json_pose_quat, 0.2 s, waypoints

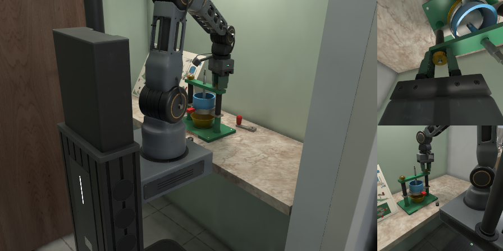R 399 93 216, 1 0 -100, 19 98 1, 29. Base. Camera -517 -776 591, 60 69 -40, 76 -65 2
{"arm": {"position": [0.399, 0.093, 0.216], "rotation": [0.004, 0.096, 0.995, 0.002], "gripper": 0.029}, "base": [0.000, 0.000, 0.000]}

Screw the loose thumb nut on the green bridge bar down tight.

{"arm": {"position": [0.398, 0.093, 0.216], "rotation": [0.003, 0.329, 0.944, 0.007], "gripper": 0.000}}
